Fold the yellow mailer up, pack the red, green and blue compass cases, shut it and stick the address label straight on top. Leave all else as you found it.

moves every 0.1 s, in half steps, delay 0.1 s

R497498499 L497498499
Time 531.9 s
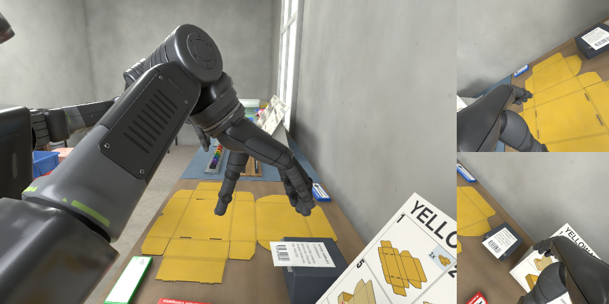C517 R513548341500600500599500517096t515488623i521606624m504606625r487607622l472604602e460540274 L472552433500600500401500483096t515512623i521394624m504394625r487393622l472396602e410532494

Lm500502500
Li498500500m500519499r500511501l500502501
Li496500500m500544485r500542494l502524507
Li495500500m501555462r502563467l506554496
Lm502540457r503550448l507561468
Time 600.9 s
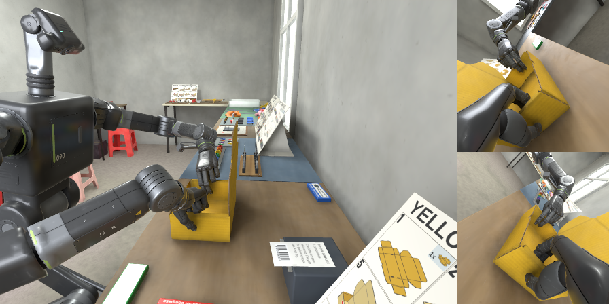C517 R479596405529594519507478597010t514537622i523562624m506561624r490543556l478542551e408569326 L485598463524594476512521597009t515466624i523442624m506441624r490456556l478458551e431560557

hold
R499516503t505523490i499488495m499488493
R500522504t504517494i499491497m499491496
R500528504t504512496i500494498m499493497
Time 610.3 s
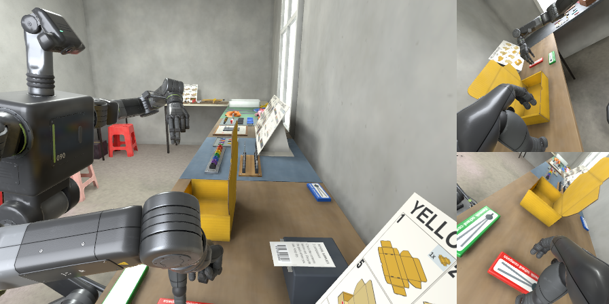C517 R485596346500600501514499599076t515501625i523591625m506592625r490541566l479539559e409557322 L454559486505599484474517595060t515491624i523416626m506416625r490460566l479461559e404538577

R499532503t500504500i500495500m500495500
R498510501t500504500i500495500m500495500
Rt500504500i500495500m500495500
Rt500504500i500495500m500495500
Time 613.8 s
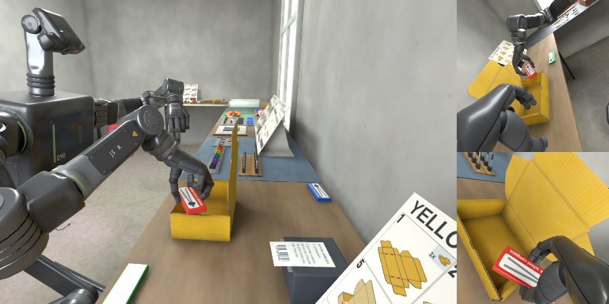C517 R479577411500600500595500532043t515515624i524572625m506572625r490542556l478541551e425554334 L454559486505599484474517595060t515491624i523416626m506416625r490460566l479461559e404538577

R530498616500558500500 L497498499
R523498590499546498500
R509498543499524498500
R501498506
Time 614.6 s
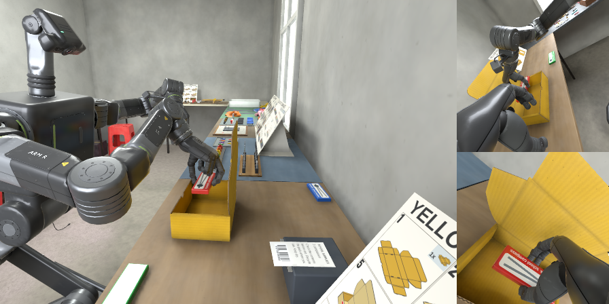C517 R485577435500600500599500490043t516514625i524572625m506572625r489543556l478542551e443553364 L454559486505599484474517595060t515491624i523416626m506416625r490460566l479461559e405539577

R504564500e489530492
R504582498e486538491
R501578497e487538493
R497580499e486542494
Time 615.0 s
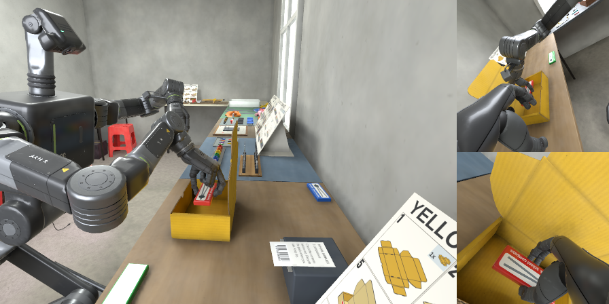C517 R486588435500600500600500490043t516514625i524572625m506572625r489543556l478542551e441558363 L454559486505599483474517595060t515491624i523416626m506416625r490460566l479461559e404538577

R497572499e486538496
R497544499e490522498
R498514496
hold
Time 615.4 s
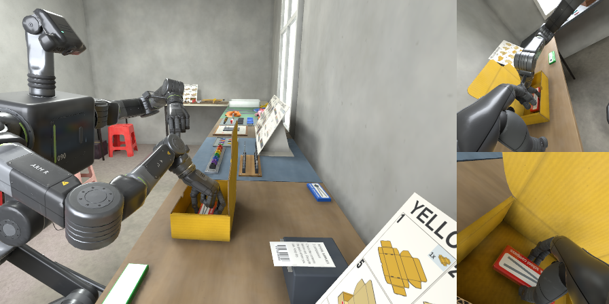C517 R486603435500600500599500490043t516514625i524572625m506572625r489543556l478542551e439565362 L454559486505599483474517595060t515491624i523416626m506416625r490460566l479461559e404539577

hold
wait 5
Rt500513499i499493499m500494499
Rt499500500i500499500m500499500
Rt500499500i500501500m500501500
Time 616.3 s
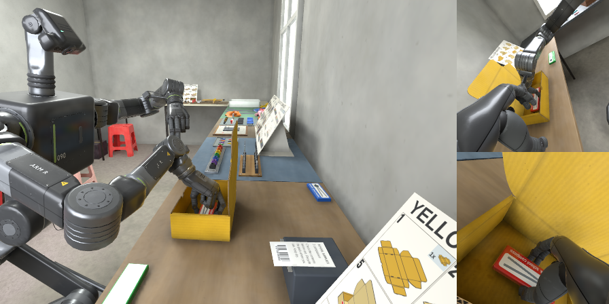C517 R486603435500600500599500490043t516514625i524572625m507572625r489543556l478542551e439565362 L454559486505599483474517595060t515491624i523416626m506416625r490460566l479461559e404538577

Rt500499500i500502500m500502500
Rt501499500i500503500m500502500
Rt500498500i500503500m500503500
Rt500495500i500509500m500509500r500499504l500499502
Rt499497500l501498505
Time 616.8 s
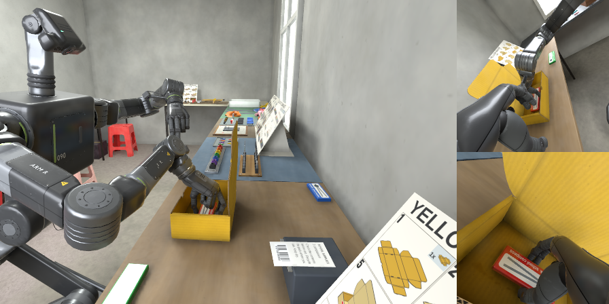C517 R486603435500600500599500490050t516511625i524576625m507576625r489543556l478542551e439565362 L454559486505599483474517595060t515491624i523416626m506416625r490460566l479461559e404538577

Rt499500500r500498507l500499504
hold
Rr500501503l500500502
Rr500500502
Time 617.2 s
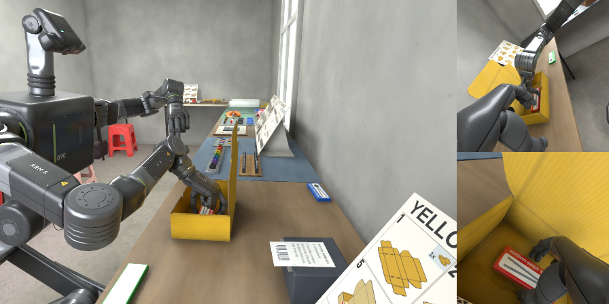C517 R486603435500600500599500490059t515509625i524583625m507583625r490540563l478540556e439565362 L454559486505599483474517595060t515491624i523416626m506416625r490460566l479461559e404538577

Rt500501500r500500502
Rl501500502
Rr500500502
R499468498t500494500i500506500m500507500
R498416496t500489500i500511500m500512500l500500501
R493382490502494499500l500499501
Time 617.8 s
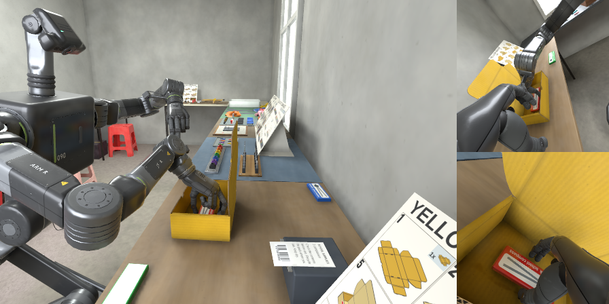C517 R486601435500600500599500490061t515509625i524584626m507584625r490541566l479540559e439564362 L454559486505599483474517595060t515491624i523416626m506416625r490460566l479461559e404538577

R481388481502484499500e507444474
R464410462503472496500
R447434442503456494500
R436452425503444494500
